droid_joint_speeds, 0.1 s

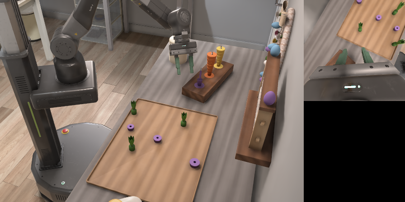R joints 6 40 92 -45 53 -66, 558 -226 169, 0 -57 -82, -100 1 -1, 45. Torso joints 412. Base. Camera 229 -1293 934, 13 76 -64, 98 -18 -1

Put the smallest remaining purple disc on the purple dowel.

[0.27, 0.10, -0.04, 0.38, 0.47, 0.59, 0.59, 0.000, 0.000, 0.000, 0.00]
